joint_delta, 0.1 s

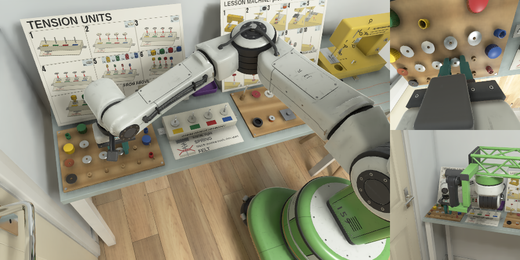R joints 83 85 -105 102 82 -76 107, 742 -348 16, 0 0 -100, -100 -4 0, 24. Torso joints 374. Base. Camera 722 42 704, -26 -49 -83, -95 30 12

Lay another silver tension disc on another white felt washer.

R501502503503502498501494 B500500500
